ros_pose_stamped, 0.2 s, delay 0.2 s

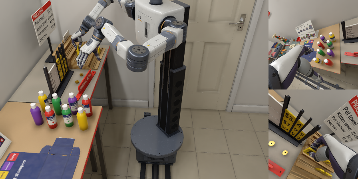R 404 -482 994, -4 -7 -100, 80 -60 1, 2, tips 15 38 124, 24 56 125, 7 55 125, -10 39 63, -21 38 55. L 502 12 1148, 0 0 -100, -100 0 0, 96, tips 15 12 123, 21 -106 124, 4 -106 125, -13 -107 122, -28 -104 102. Base. Camera 884 1160 1855, -40 -69 -61, -86 52 -2
right_pose: {position: {x: 0.4040, y: -0.4818, z: 0.9935}, orientation: {x: 0.893, y: 0.448, z: -0.034, w: 0.021}}
right_gripper: {position: 0.0024}
right_thumb: {thumb_x: 0.0154, thumb_y: 0.0380, thumb_z: 0.1244}
right_index: {index_x: 0.0238, index_y: 0.0556, index_z: 0.1251}
right_middle: {middle_x: 0.0067, middle_y: 0.0553, middle_z: 0.1254}
right_ring: {ring_x: -0.0101, ring_y: 0.0394, ring_z: 0.0631}
right_little: {little_x: -0.0207, little_y: 0.0382, little_z: 0.0549}
left_pose: {position: {x: 0.5020, y: 0.0125, z: 1.1478}, orientation: {x: -0.708, y: 0.707, z: 0.000, w: 0.000}}
left_gripper: {position: 0.0960}
left_thumb: {thumb_x: 0.0151, thumb_y: 0.0120, thumb_z: 0.1231}
left_index: {index_x: 0.0211, index_y: -0.1057, index_z: 0.1242}
left_middle: {middle_x: 0.0040, middle_y: -0.1062, middle_z: 0.1253}
left_ring: {ring_x: -0.0125, ring_y: -0.1069, ring_z: 0.1216}
left_little: {little_x: -0.0281, little_y: -0.1044, little_z: 0.1022}
base: {forward: 0.0000, left: 0.0000, turn_left: 0.000}

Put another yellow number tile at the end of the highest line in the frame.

right_pose: {position: {x: 0.4739, y: -0.4884, z: 1.0723}, orientation: {x: 0.891, y: 0.448, z: -0.061, w: 0.042}}
right_gripper: {position: 0.0004}
right_thumb: {thumb_x: 0.0174, thumb_y: 0.0619, thumb_z: 0.1144}
right_index: {index_x: 0.0219, index_y: 0.0448, index_z: 0.1205}
right_middle: {middle_x: 0.0055, middle_y: 0.0441, middle_z: 0.1197}
right_ring: {ring_x: -0.0103, ring_y: 0.0401, ring_z: 0.0637}
right_little: {little_x: -0.0200, little_y: 0.0382, little_z: 0.0545}
left_pose: {position: {x: 0.5023, y: 0.0126, z: 1.1477}, orientation: {x: -0.708, y: 0.707, z: 0.000, w: 0.000}}
base: {forward: 0.0001, left: 0.0000, turn_left: 0.000}
